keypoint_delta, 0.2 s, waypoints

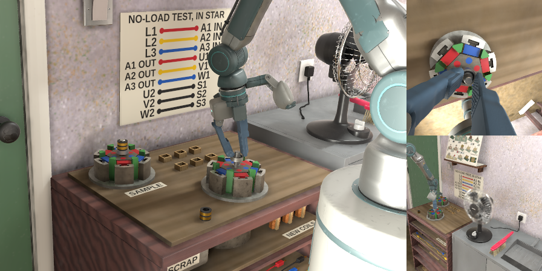R 127 490 1270, 21 98 5, 95 -22 21, 21. Camera 604, 2 34 94, 100 -6 0

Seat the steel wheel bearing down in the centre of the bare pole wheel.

R500506500
